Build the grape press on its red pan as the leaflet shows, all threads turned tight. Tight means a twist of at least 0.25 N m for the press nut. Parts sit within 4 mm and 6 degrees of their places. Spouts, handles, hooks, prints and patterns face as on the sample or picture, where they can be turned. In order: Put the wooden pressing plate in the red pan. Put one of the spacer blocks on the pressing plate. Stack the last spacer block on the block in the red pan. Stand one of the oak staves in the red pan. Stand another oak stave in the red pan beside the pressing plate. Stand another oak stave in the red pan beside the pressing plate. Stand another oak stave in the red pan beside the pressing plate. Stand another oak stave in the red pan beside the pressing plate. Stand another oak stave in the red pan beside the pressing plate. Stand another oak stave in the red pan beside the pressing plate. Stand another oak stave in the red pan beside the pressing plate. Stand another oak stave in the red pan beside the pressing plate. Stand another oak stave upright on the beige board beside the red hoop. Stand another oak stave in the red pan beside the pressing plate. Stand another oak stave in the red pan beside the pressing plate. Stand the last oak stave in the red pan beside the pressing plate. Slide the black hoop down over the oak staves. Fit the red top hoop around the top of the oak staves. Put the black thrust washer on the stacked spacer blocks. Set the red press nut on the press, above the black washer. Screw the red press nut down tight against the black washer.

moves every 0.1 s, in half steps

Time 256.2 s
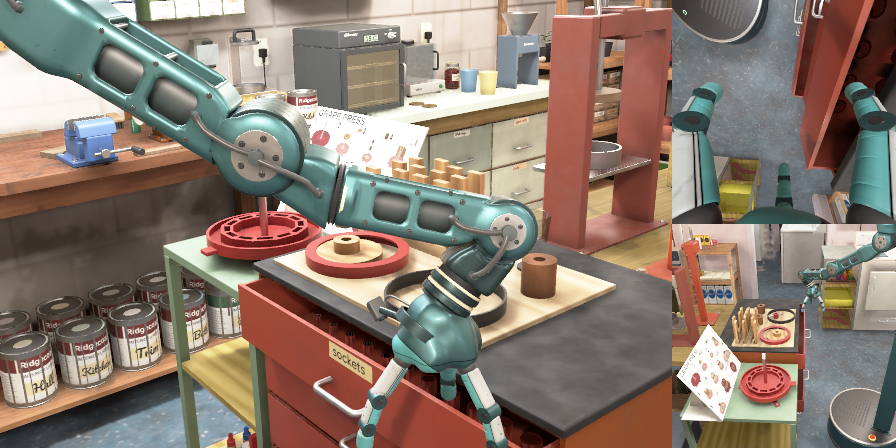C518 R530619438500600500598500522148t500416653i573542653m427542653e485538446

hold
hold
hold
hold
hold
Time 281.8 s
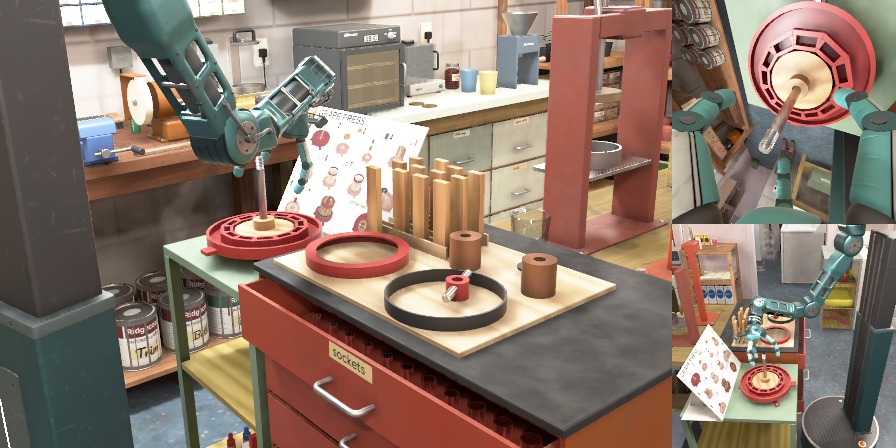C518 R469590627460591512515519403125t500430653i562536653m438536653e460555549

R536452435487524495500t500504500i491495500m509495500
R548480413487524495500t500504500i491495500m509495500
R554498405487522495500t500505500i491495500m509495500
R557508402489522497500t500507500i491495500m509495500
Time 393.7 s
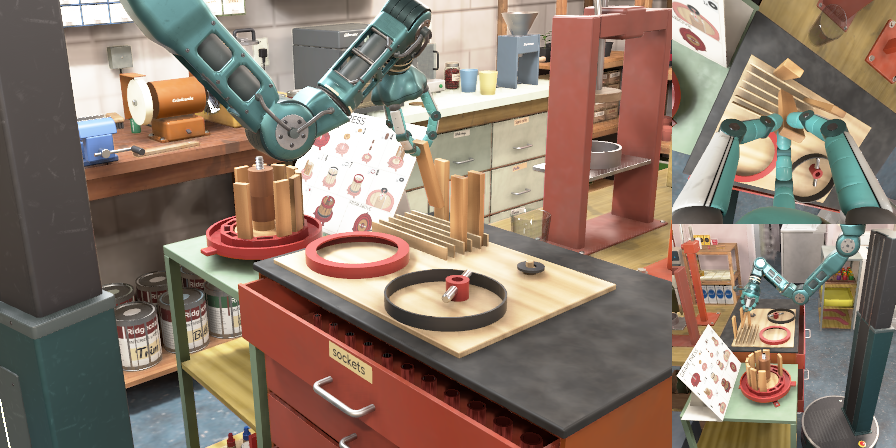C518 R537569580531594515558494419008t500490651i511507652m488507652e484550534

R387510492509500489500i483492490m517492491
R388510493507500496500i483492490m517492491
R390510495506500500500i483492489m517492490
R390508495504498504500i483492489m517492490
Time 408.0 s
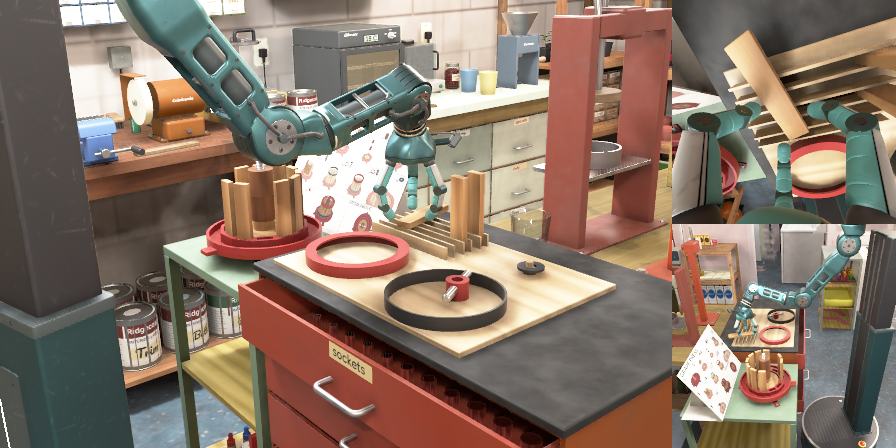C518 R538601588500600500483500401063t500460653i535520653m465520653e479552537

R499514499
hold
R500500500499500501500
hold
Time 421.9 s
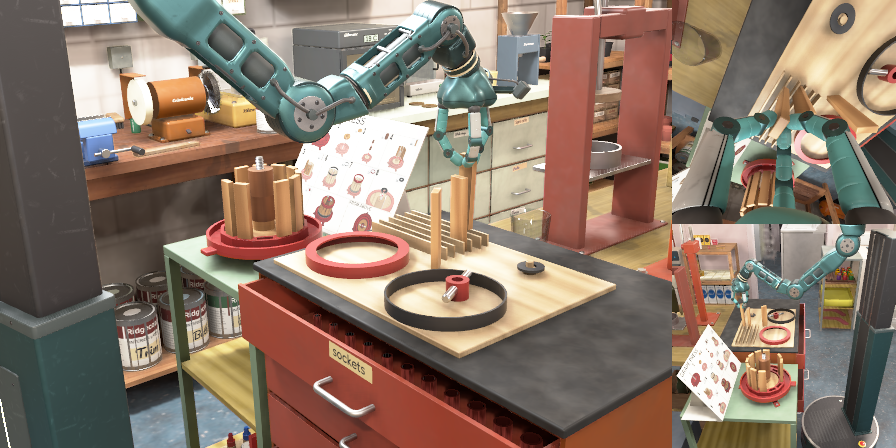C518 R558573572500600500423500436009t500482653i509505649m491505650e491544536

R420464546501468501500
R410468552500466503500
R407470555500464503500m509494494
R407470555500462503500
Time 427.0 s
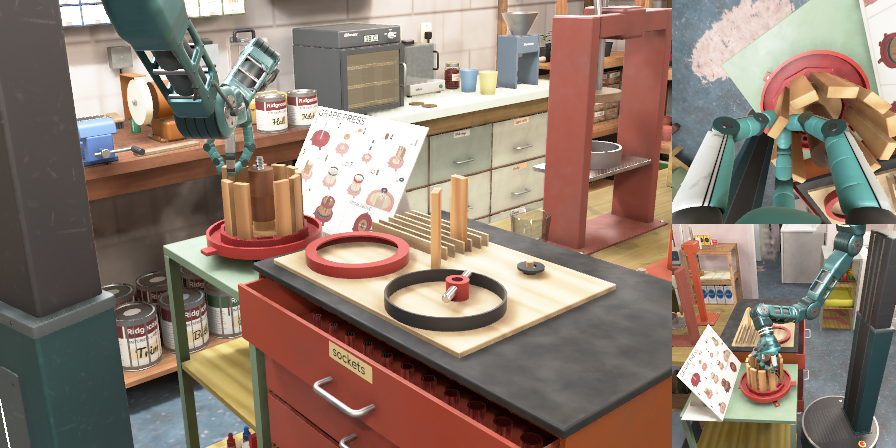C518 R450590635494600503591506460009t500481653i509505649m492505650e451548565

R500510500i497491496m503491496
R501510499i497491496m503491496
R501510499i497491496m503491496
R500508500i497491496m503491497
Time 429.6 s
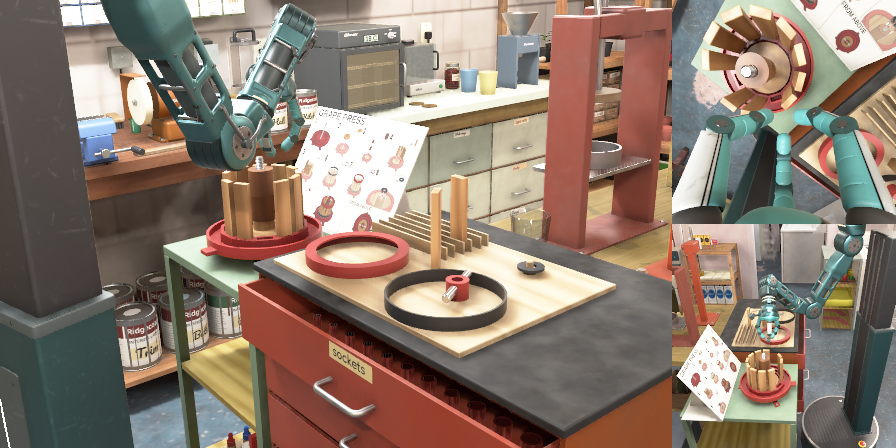C518 R477573609500599514573509432028t500477652i519511652m480511652e460557545

R580494422507522493500
R580494422509520492500
R580496419510520491500
R579496420510522491500
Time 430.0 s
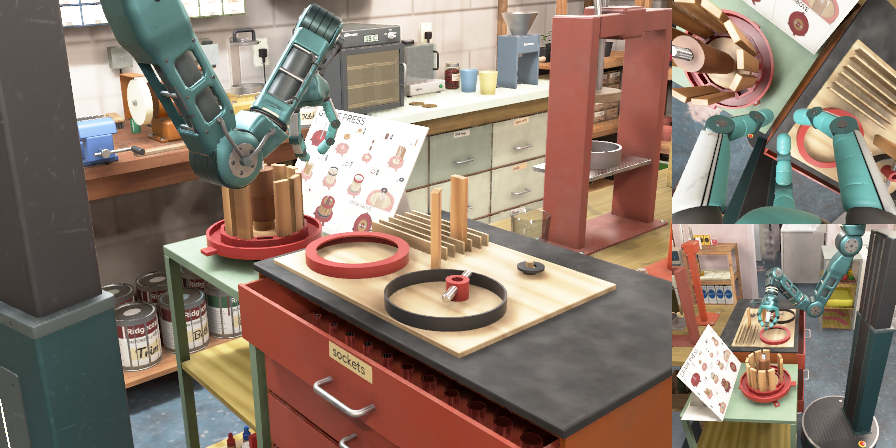C518 R494572591508597521562511422028t500477652i519511652m480511652e462561534

R579494420509522489500
R577494422508522488500
R579494420506522492500
R580494422505520493500
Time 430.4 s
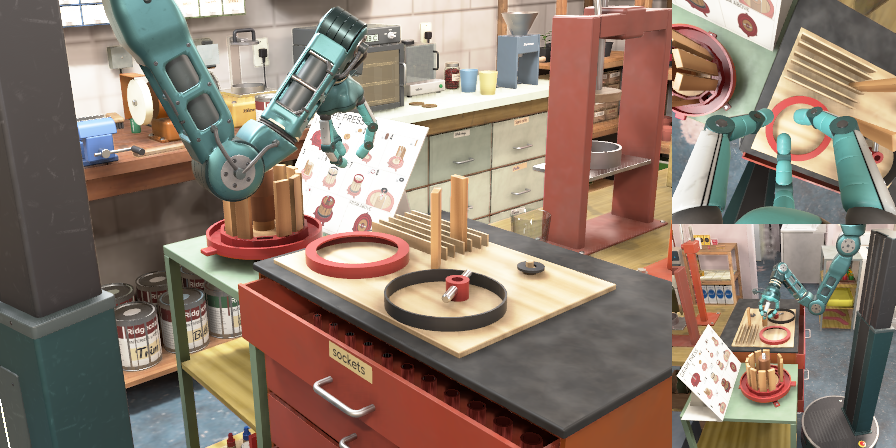C518 R511570574519595525549513414028t500477652i519511652m480511652e465562524

R582494423503520494500
R580494422503522497500
R580494422503522500500
R580494422503520503500
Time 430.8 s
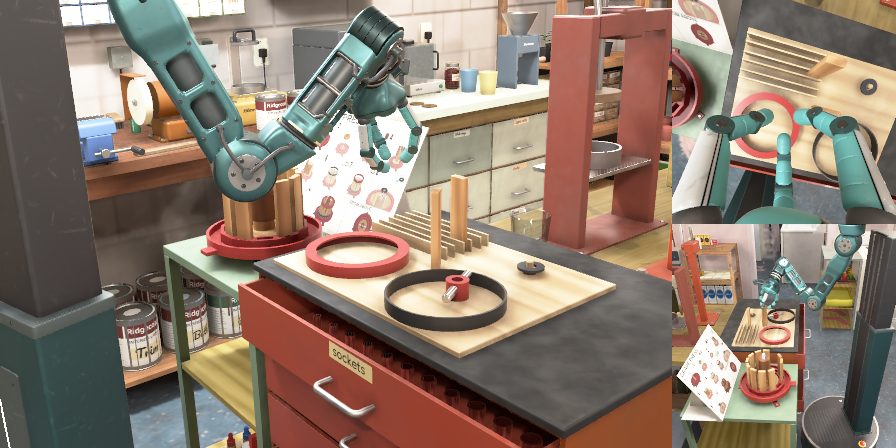C518 R529569557524594525536515408028t500477652i519511652m480511652e472560518

R573500431502518511500
R556510446502518523500
R537520466502514526500
R521528484502510520500
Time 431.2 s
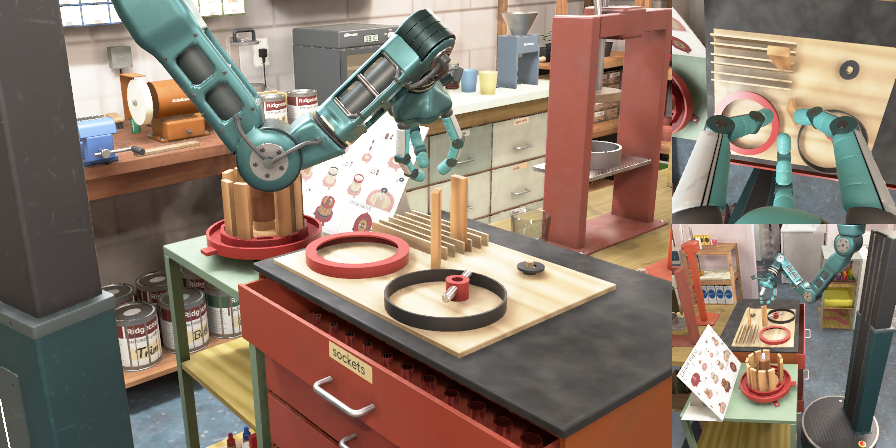C518 R541571545514596524522521405028t500477652i519511652m480511652e482555513

R506524495501508513500
R500512500
hold
hold
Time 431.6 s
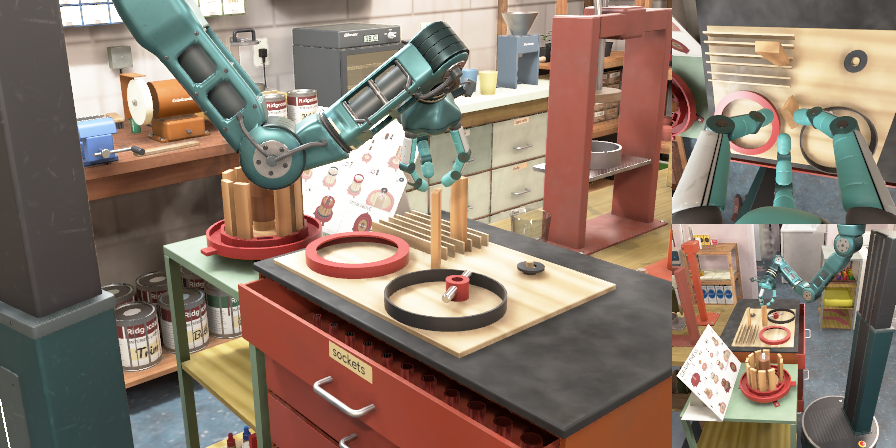C518 R542574545509597524517522404028t500477652i519511652m480511652e482554513

hold
R500514500
R500530500
R499536501
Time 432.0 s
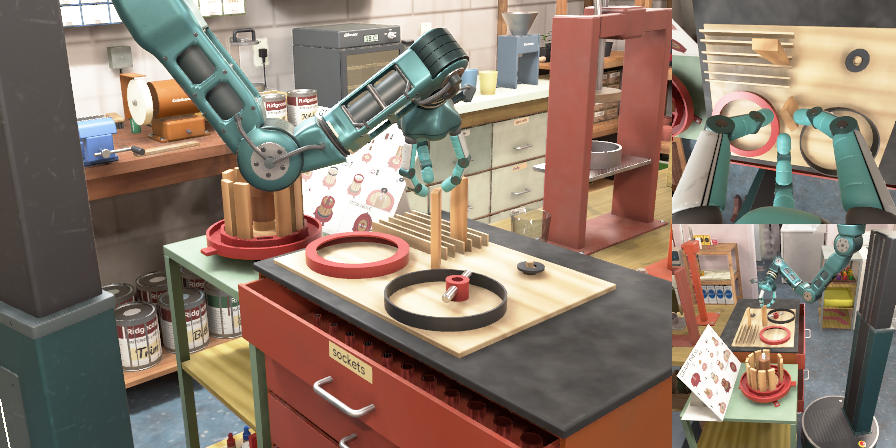C518 R542577545509597524517522404028t500477652i519511652m480511652e481555513

R499532501
R500520500
hold
hold
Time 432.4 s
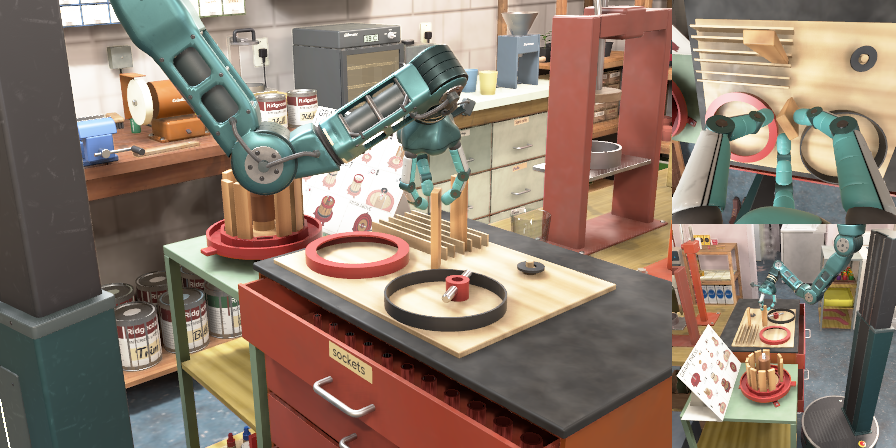C518 R542582545509597524517522404028t500477652i519511652m480511652e479556513

hold
Rt500502500i498499500m502499500
Rt500505500i496498500m503498500
Rm503498500
Rt500505500i496498500m504498500
Rt500505500i496498500m504498500
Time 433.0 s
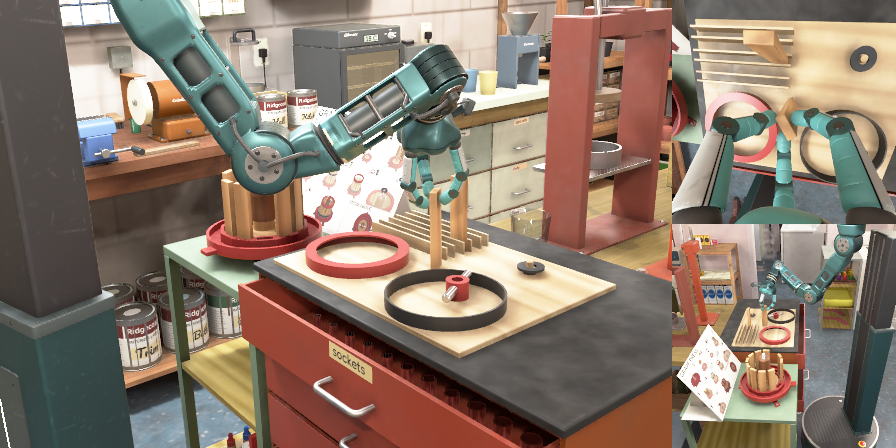C518 R542582545509597524517522404020t500482652i516509652m483510652e479556513

Rt500505500i499500500m504498500
Rt500499500m504498500
Ri500500499m504497500
Rm505497500
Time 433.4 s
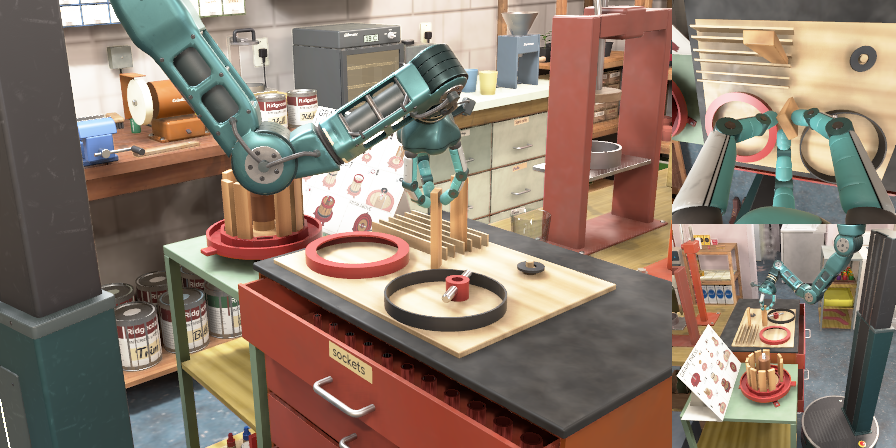C518 R542581545509597524517522404017t500483653i517510653m487508653e479556513

Rt500503499i496498498m503498498
Rt500508497i490494495m508495495
Rt500513495i484491492m513492491
R499496499t500512494i482490490m514492490
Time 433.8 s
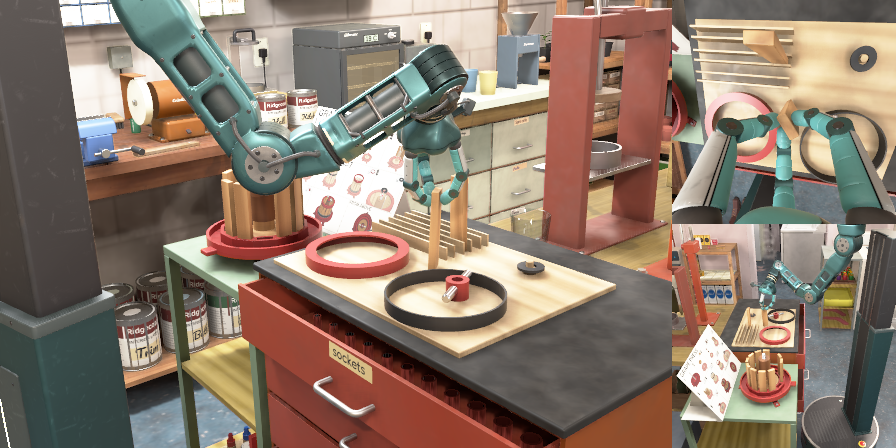C518 R542582545509597524517522404011t500488651i516509652m491505651e479556513

R497482500
R497462500m511493493
R490446501500498492500
R474440504501496483500t500506497
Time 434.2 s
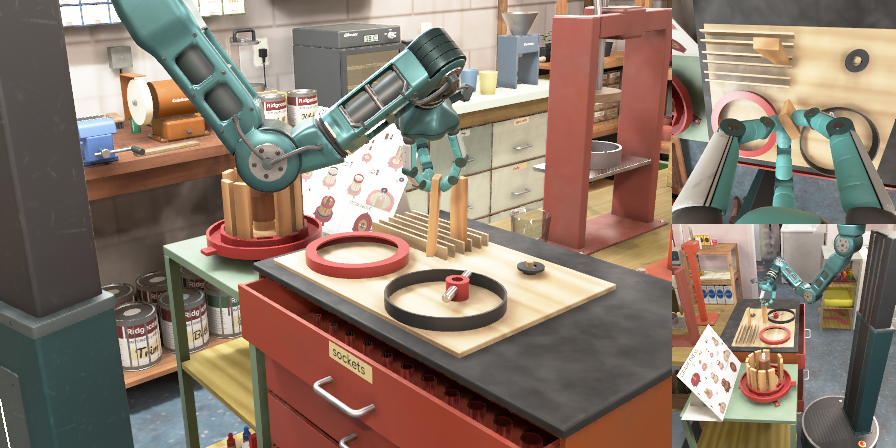C518 R541574545511596524518522404008t500491649i517510652m493504650e481555513

R447458519501494483500
R420484534501492486500
R408500548500490494500
R408506559501490504500
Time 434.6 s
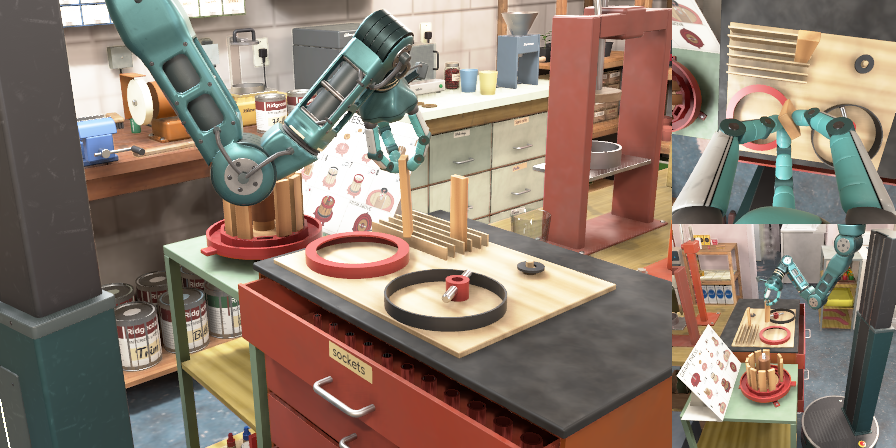C518 R527569551520595525526520405008t500491650i517510652m493504650e470561515

R409510564499490511500
R412510564499490514500
R412510564498488513500
R409510561500488508500
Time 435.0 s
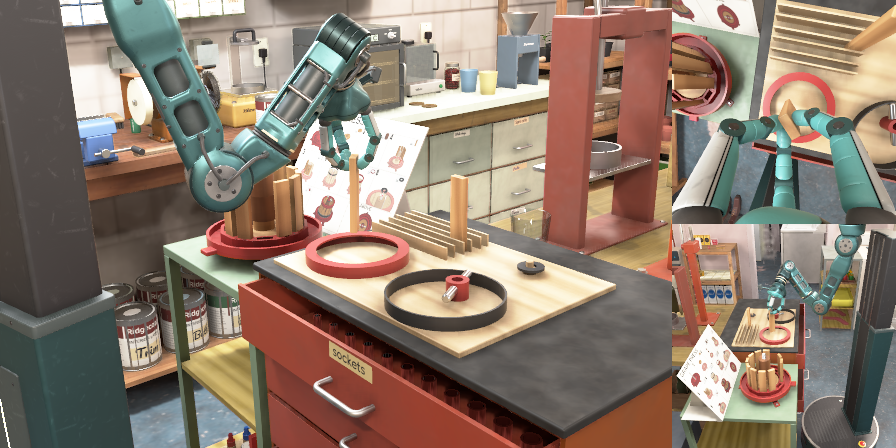C518 R510571563511596526530521407008t500491650i517510652m493504650e460564519

R406508561498490504500
R405508559500492503500
R404508558500490503500
R405510556501490501500
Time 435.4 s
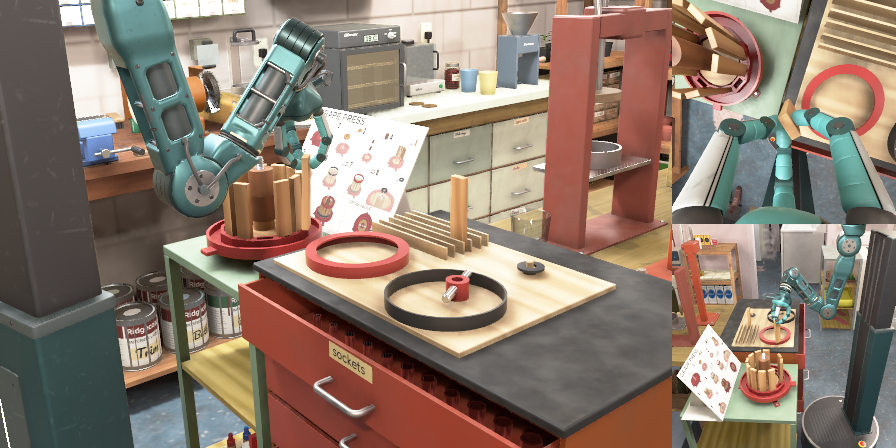C518 R489573576507597525536521409008t500491650i517510652m493504650e450566521

R405510556500490500500
R405508556500490500500
R405508556501490499500
R405510556501490499500
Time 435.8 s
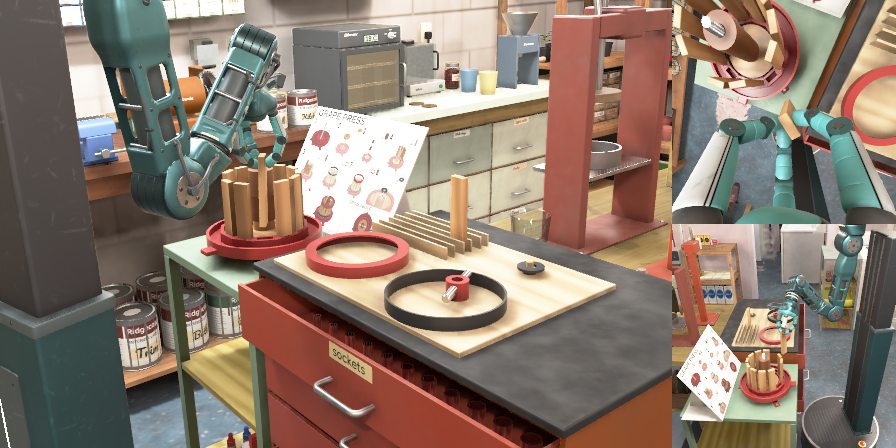C518 R466575590505597525544520412008t500491650i517510652m493504650e442567520

R408508562503490500500
R410508568501490501500
R419508574500490500500
R425510581501490499500
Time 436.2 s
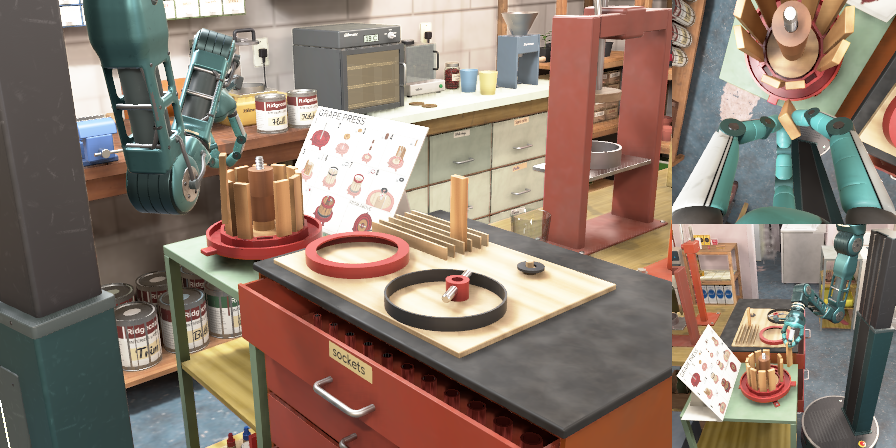C518 R447577604504597525550520416008t500491650i517510652m493504650e440567525

R432510589503490500500
R446512589501490501500
R492520575500490500500
R537532553501490499500
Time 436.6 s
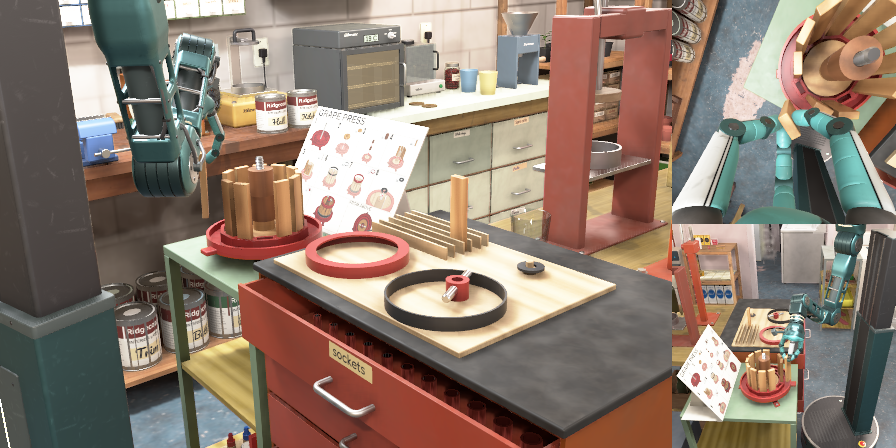C518 R436580622503597525556519420008t500491650i517510652m493504650e439564538

R550536528503492500500
R538532509
R520518501
hold
